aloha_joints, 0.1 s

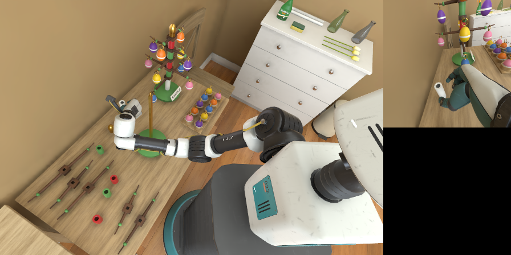R joints 26 10 73 -47 -90 141, 521 -475 113, 53 -48 -70, -66 -75 0, 27, tips 15 18 124, 15 76 125, 6 43 74, -10 40 66, -21 39 60. Torso joints 339. Base. Camera 342 104 904, -15 -52 -84, -99 2 16
[0.460, 0.177, 1.266, -0.817, -1.563, 2.463, 0.28, 0.015, 0.018, 0.124, 0.015, 0.076, 0.125, 0.006, 0.043, 0.074, -0.010, 0.040, 0.066, -0.021, 0.039, 0.060, 0.339, 0.000, 0.000, 0.000]

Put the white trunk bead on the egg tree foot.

[0.438, 0.177, 1.220, -0.832, -1.564, 2.559, 0.29, 0.014, 0.017, 0.124, 0.016, 0.076, 0.125, 0.006, 0.043, 0.074, -0.010, 0.040, 0.066, -0.021, 0.039, 0.060, 0.339, 0.000, 0.000, 0.000]
